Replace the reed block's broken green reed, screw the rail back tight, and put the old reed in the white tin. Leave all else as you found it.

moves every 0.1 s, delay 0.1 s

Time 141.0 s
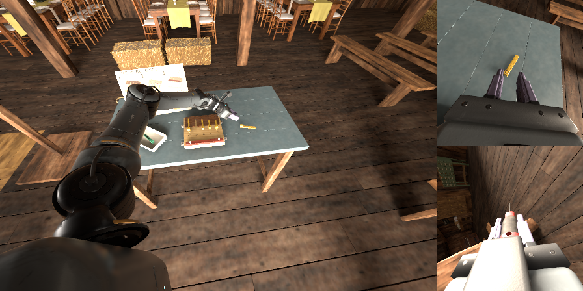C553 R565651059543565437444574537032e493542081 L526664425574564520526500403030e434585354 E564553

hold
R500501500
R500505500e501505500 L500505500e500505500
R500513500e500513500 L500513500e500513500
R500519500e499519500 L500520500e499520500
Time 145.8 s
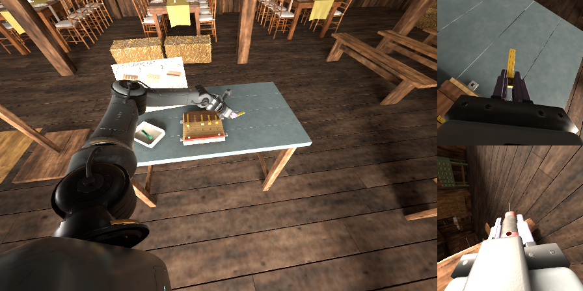C553 R565652059543565437444574537032e493542081 L519658422555572542562499422015e426580353 E564553

L440486476499466503500
L440496476501465502500
L440506475503465501500e479498490
L439515475505465500500e487502495
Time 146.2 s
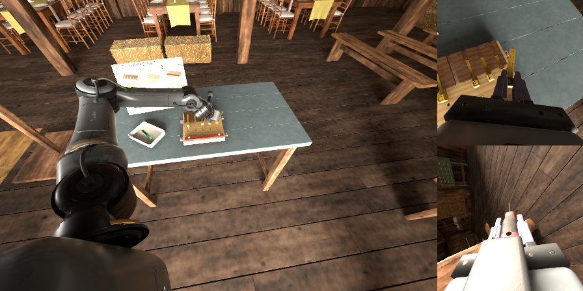C553 R565651059543565437444574537032e493542081 L492653411525573564593501463015e407575347 E564553

L440520475507466499500
L448519478507471499500
L464514485506480499500
L480508492504488499500
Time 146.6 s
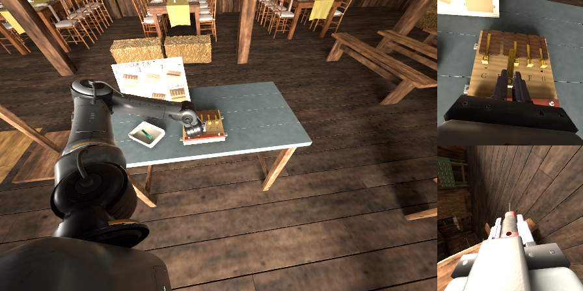C553 R565651059543565437444574537032e493542081 L468660401494566575600501507015e404575345 E564553

L491505497
L498502499500498500500
hold
hold
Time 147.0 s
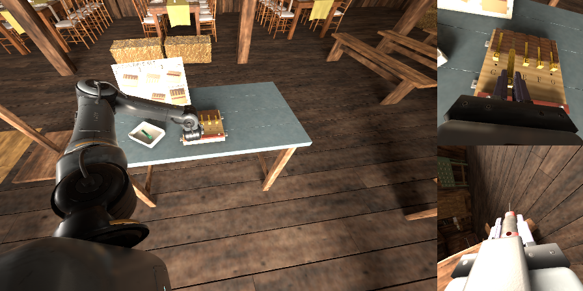C553 R565651059543565437444574537032e493542081 L464661399489564576599499515015e406576346 E564553

hold
hold
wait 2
L500506501500501500500
L500513502
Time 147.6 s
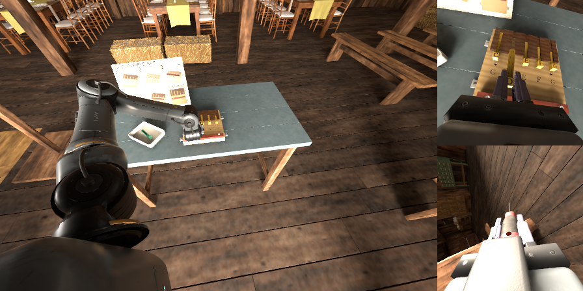C553 R565651059543565437444574537032e493542081 L464662399489564576599499514015e407576347 E564553

L499516501500501501500
L500516501
L500511501500501500500
L500506500
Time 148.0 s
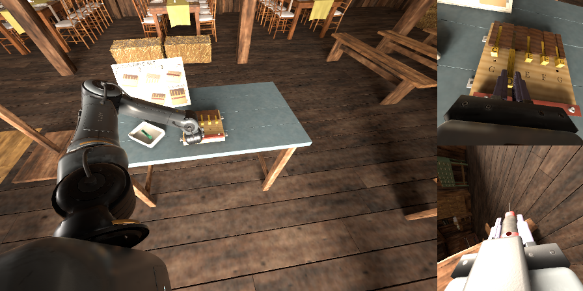C553 R565651059543565437444574537032e493542081 L464668400489564576599501513015e408577347 E564553

hold
L500501499
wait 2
L500501501
L500501504
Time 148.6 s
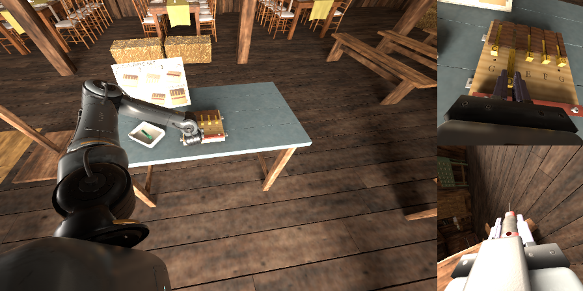C553 R565651059543565437444574537032e493542081 L464669400490564576599500513015e408577347 E564553

L499501508
L498501512
L497501517
L497501521
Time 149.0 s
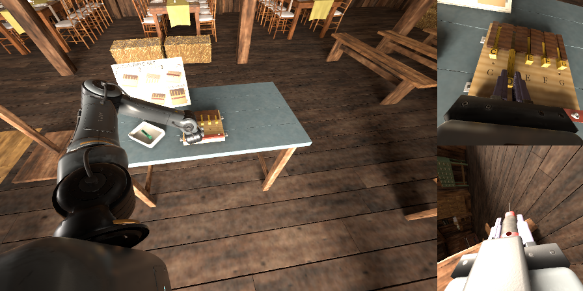C553 R565651059543565437444574537032e493542081 L464669403490564576599500513015e408577347 E564553

L497501522
L497501523
L497501522
L497501520
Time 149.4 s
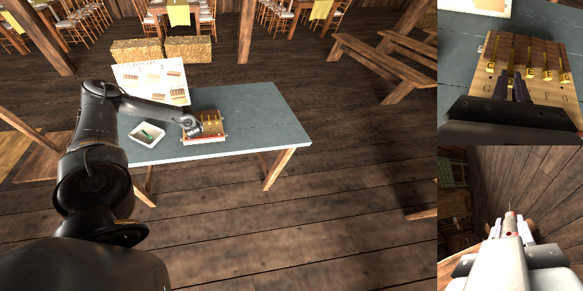C553 R565651059543565437444574537032e493542081 L463669413490564576599501513015e408576347 E564553

L498501514
L499501507
L500501503
hold
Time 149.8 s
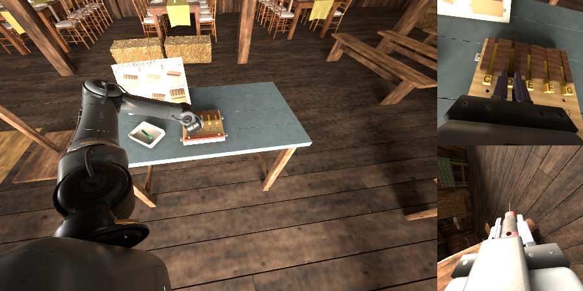C553 R565651059543565437444574537032e493542081 L462669419490564576599500513015e409576348 E564553

hold
L500499501
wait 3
L500500500500500500500
hold
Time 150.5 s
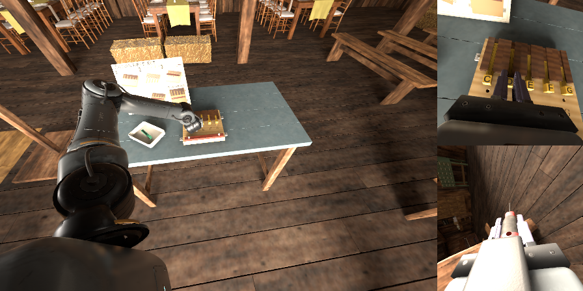C553 R565651059543565437444574537032e493542081 L462669419490565576599500513015e409576348 E564553

hold
hold
L500500500500500500511
hold
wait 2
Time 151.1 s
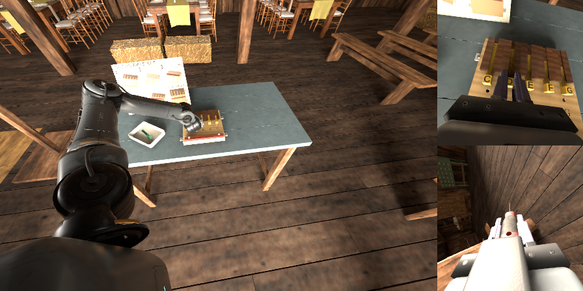C553 R565651059543565437444574537032e493542081 L462669419490565576599500513016e409576348 E564553

hold
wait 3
L500497498
L501493495
L502487490500502500500
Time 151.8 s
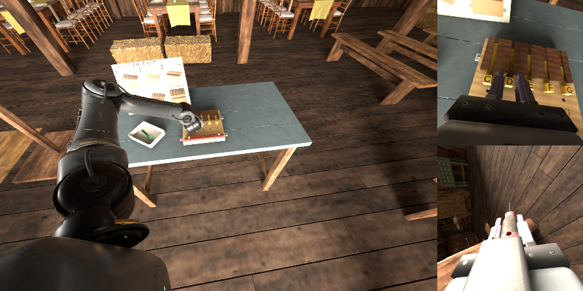C553 R565651059543565437444574537032e493542081 L462669419490565576599501513026e408576347 E564553

L503484485499504500504
L503486482496511501500
L505491482493520502500
L506495483492527501500
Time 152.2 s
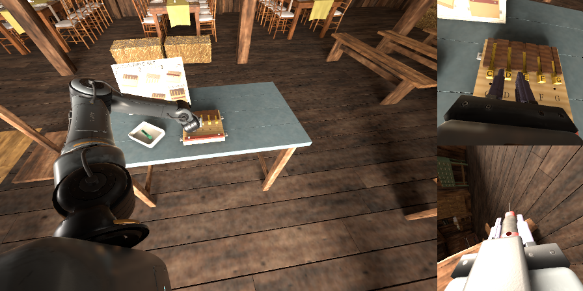C553 R566651059543565437444574537032e493542081 L463663412496567574600501504026e402573344 E564553

L507497483492532501500
L507497482494535500500e473485477
L508496482496536498500e477488479
L507496481498535497500e484490484
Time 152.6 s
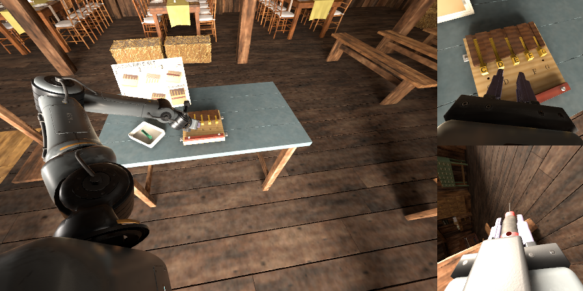C553 R565651059543565437444574537032e493542081 L466661405526575561591501459030e389566335 E564553

L507496481500535496500e489491488
L506496481502535495500e492495491
L505495481503535493500e496496495
L504495482504533492500e499499499
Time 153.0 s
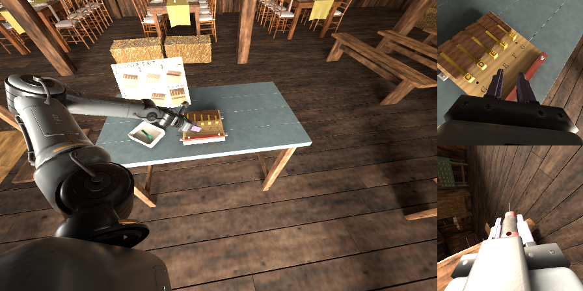C553 R565651059543565437444574537032e493542081 L469659396557573539558498419030e384563329 E564553

L504495483505529492500
L504497487504521493500
L502499492503513495500
L501499496501506497500
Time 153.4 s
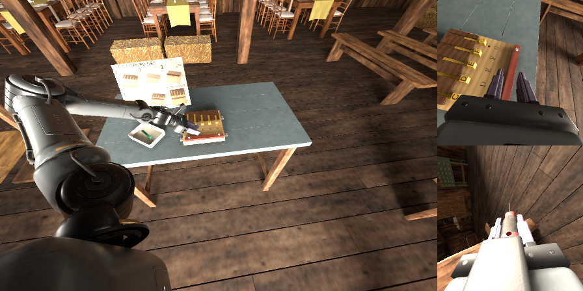C553 R565652059543565437444574537032e493542081 L471658389576564515520499402030e384563330 E564553

hold
L500500500
L500500500500500500500
hold
L500500500
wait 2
L503503501
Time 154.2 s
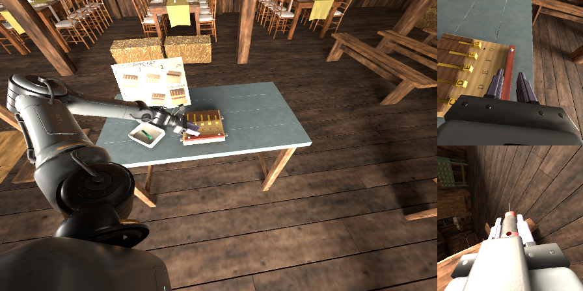C553 R565652059543565437444574537032e493542081 L471657388578562511514500401030e384563330 E564553

L507506501
L514510502
L519514503
L521516503
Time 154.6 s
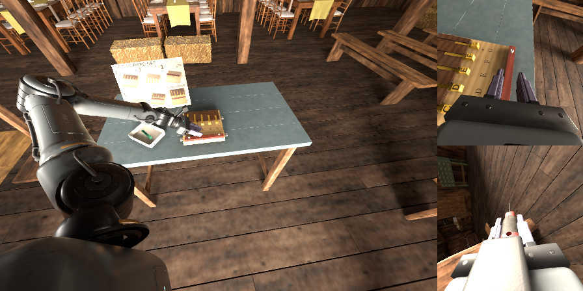C553 R565652059543565437444574537032e493542081 L475661389578562511514500401030e387565332 E564553

L520516502
L517514502
L515511502
L510508502
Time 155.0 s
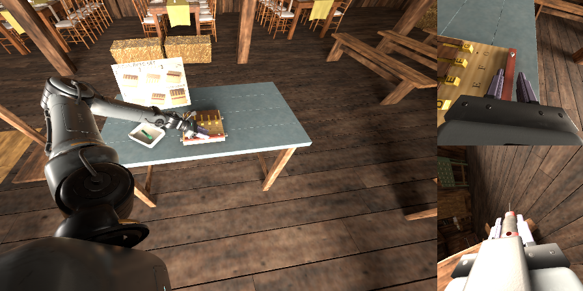C553 R565652059543565437444574537032e493542081 L484667390578562511514500401030e393570338 E564553

L505505501
L502502500
hold
hold
L500500500500501500470
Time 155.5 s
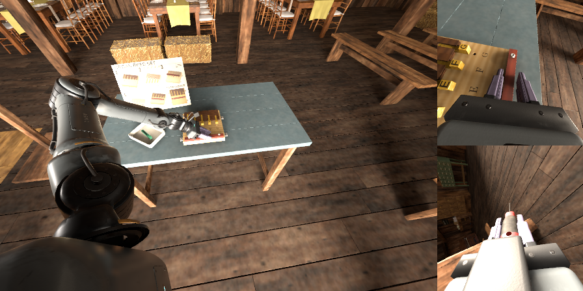C553 R565652059543565437444574537032e493542081 L486669390578562511514500401030e396571340 E564553

hold
hold
hold
hold
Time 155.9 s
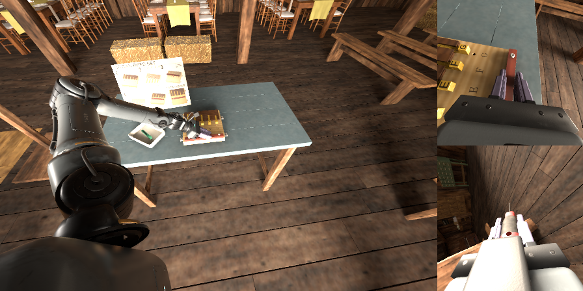C553 R565652059543565437444574537032e493542081 L486669390578562510513500401020e396571340 E564553

hold
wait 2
L500495501
L500492503
L498494512
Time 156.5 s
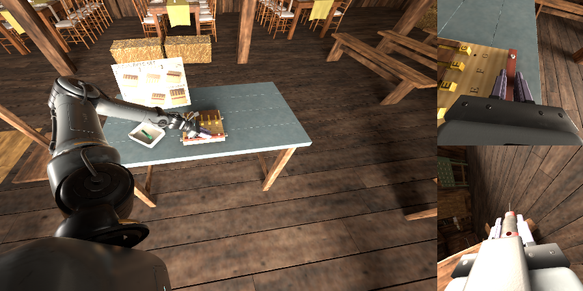C553 R565652059543565437444574537032e493542081 L486668391578562511514500401020e396571340 E564553

L496497521
L496498528
L495500531500499500500
L495501531
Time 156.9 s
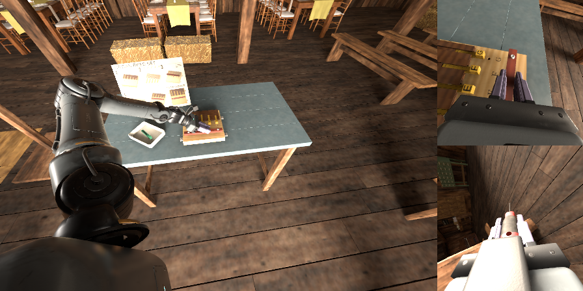C553 R565652059543565437444574537032e493542081 L484666401578562510513500401020e398572342 E564553

L495501528
L497501521
L498500514
hold
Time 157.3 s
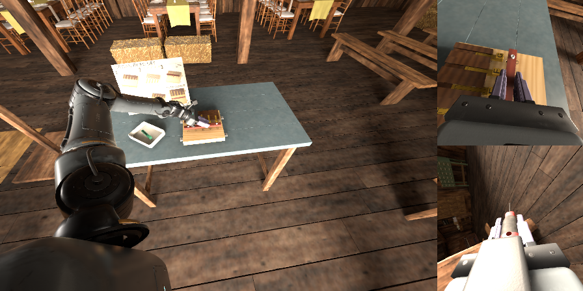C553 R565652059543565437444574537032e493542081 L482667412578562511514500401020e404575345 E564553

hold
hold
L500500501
hold
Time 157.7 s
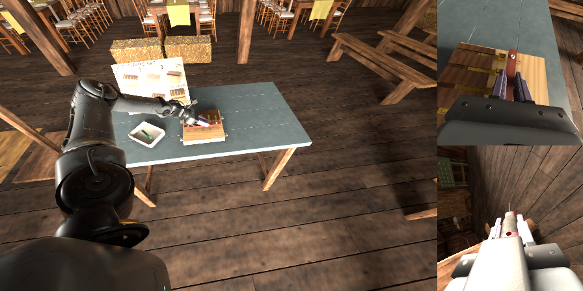C553 R565652059543565437444574537032e493542081 L482667412578562511514500401020e404575346 E564553

L500500500
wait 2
L499505501
L499508503
L500506502
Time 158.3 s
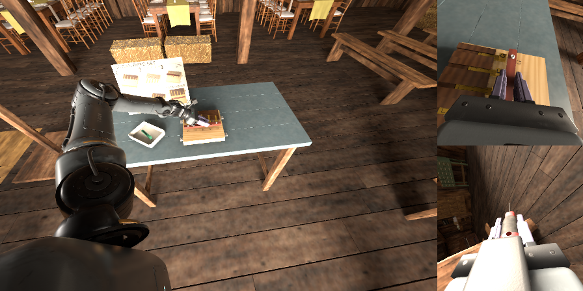C553 R565652059543565437444574537032e493542081 L482668413578562511514500401020e405576346 E564553

hold
hold
hold
hold
hold
L500500500500500500510
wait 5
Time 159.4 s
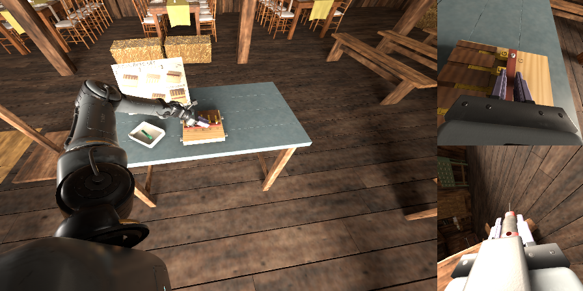C553 R565652059543565437444574537032e493542081 L482669413578562511514500401020e406577346 E564553

hold
hold
hold
hold
L497497499
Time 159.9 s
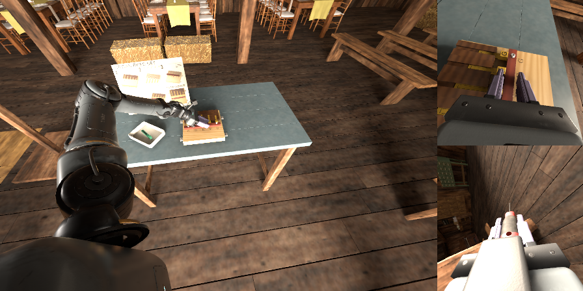C553 R565652059543565437444574537032e493542081 L482669413578562511514500401030e406577346 E564553

L494493499
L489486499e484494491
L487479498
L489471498500500500500
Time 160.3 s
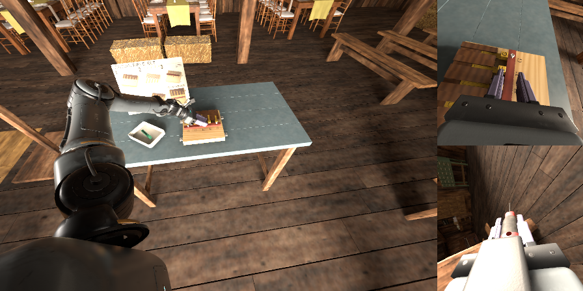C553 R565651059543565437444574537032e493541081 L478664413578561511515500401030e403575345 E564553

L494466499
L498464500
L500466500
L500475500
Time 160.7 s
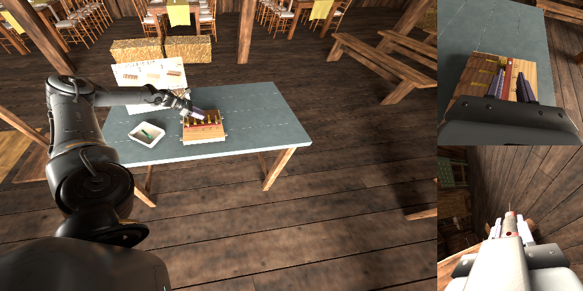C553 R565651059543565437444574537032e493542081 L476649413578561512515500401030e395569340 E564553

L500485500
L501493500
hold
hold
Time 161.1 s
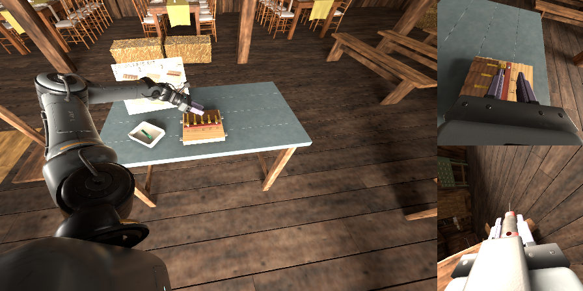C553 R565651059543565437444574537032e493542081 L476643413578562512515500401030e393566338 E564553

hold
L500500499
R500496500e501495500 L500496499e498499499
R500489500e501488500 L500489500e498492499
R500482500e500482500 L500482501e500483500
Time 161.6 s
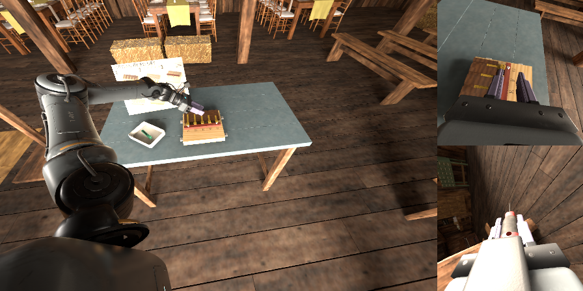C553 R565651059543565437444574537032e493542081 L476643412578561511514500401030e393568338 E564553

R500477500e498478501 L500477500e499478499
R500475500e497478501 L500476500e499478499
R500476500e498478501 L500477500e499479499
R501480500e500481500 L500481500e500481500
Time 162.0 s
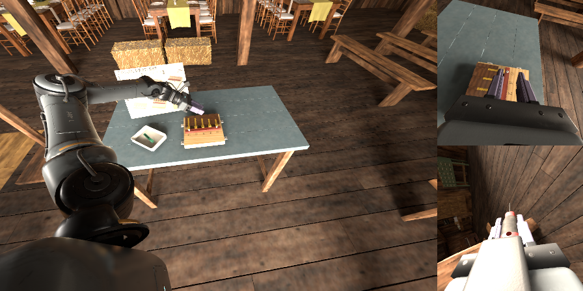C553 R565650059543565437444574537032e492542081 L476642412578561511515500401030e392568337 E564553

R500482500e501482499 L500483500e500482500
R500480500e500480500 L500480500e500480500
R500480500e500480500 L500480500e500479500
R500481500e500481500 L500481500e500480500
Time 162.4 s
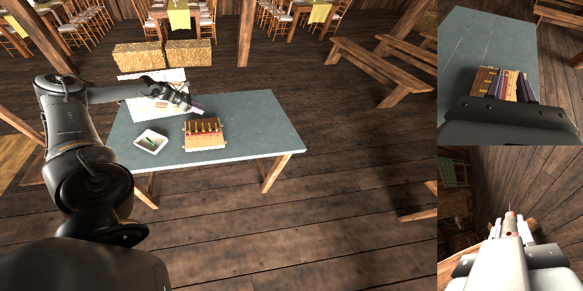C553 R565649059543565437444574537032e492542081 L476641412578561511515500401030e392568337 E564553

R500481500e501481500 L500481500e500481500
R500484500e502482499 L500484500e500482500
R500490500e504487498 L500490500e501486501
hold
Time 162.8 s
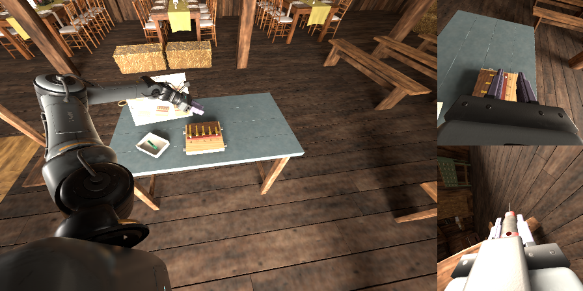C553 R565651059543565437444574537032e493542081 L476643412578562511515500401030e392568337 E564553

hold
hold
hold
hold
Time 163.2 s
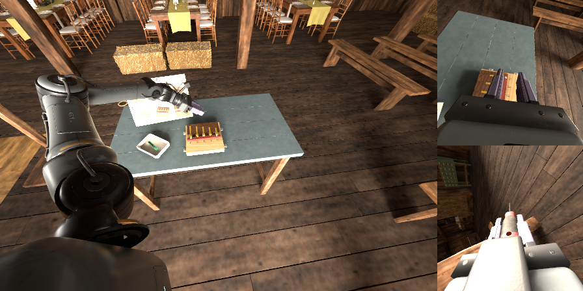C553 R565651059543565437444574537032e493542081 L476643412578561511515500401030e393567338 E564553

hold
B500500503
B500500508
B500500513
B500500518
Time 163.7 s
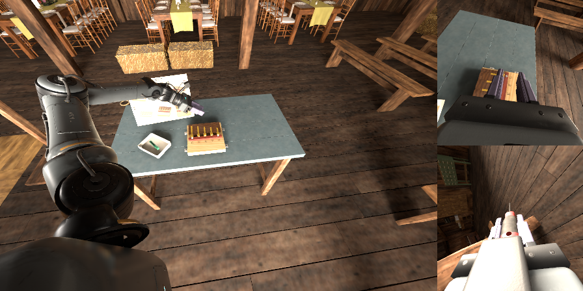C553 R565651059543565437444574537032e493542080 L476643412578561511515500401030e393567338 E564553

B500500522
B500500527
B500500531
B500500535
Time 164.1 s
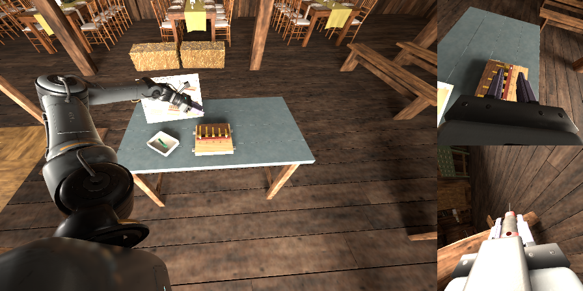C553 R565651059543565437444574537032e492542080 L476643412578561511515500401030e394567338 E564553

B500500540
B500500544
B500500548
B500500551
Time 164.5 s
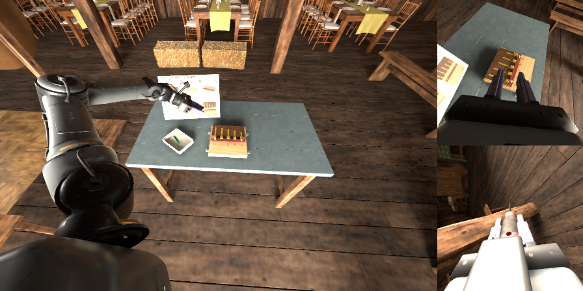C553 R565651059543565437444574537032e491542080 L476643412578561512515500401030e395567339 E564553

B500500555
B500500559
B500500562
B500500565
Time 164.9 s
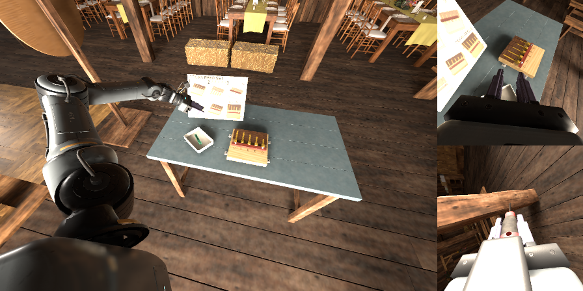C553 R565651059543565437444574537032e490542080 L476643412578561512515500401030e396567339 E564553

B500500568
B500500571
B500500574
B500500576
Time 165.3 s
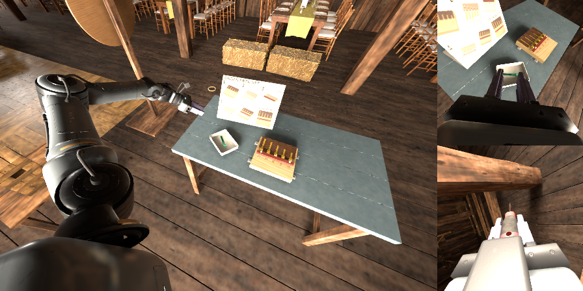C553 R565651059543565437444574537032e490542080 L476643412578561512515500401030e396567340 E564553

B500500578
B500500579
B500500581
B500500582
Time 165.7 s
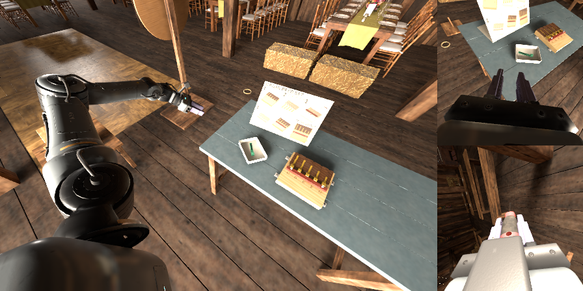C553 R565651059543565437444574537032e489542080 L476643412578561511515500401030e397567340 E564553

B500500583
B500500585
B500500585
B500500585
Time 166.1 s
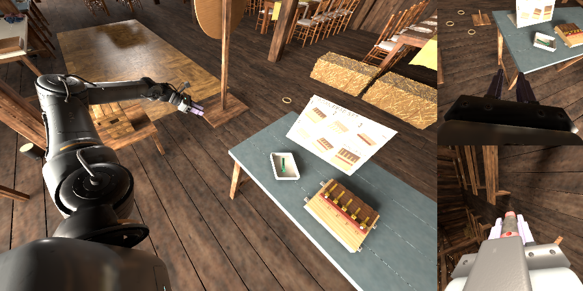C553 R565651059543565437444574537032e489542080 L476643412578561511515500401030e397567340 E564553

B500500585
B500500585
B500500585
B500500584
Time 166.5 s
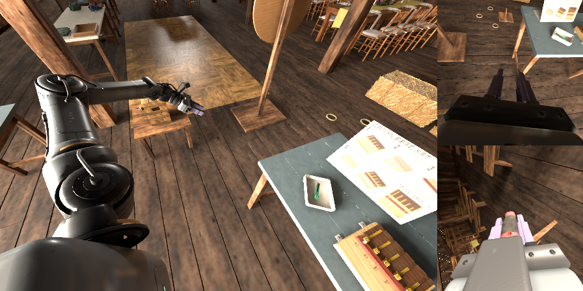C553 R565651059543565437444574537032e489542080 L476643412578561511515500401030e397567340 E564553

B500500582
B500500581
B500500580
B500500579
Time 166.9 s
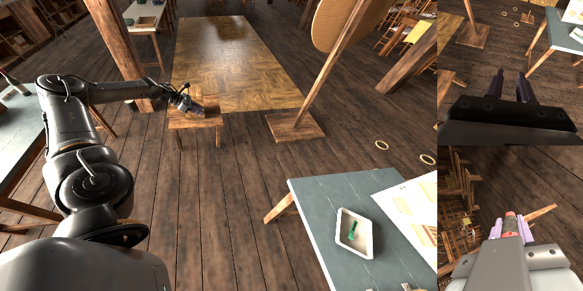C553 R565651059543565437444574537032e489542080 L476643412578561511515500401030e397567340 E564553

B500500576
B500500574
B500500572
B500500569
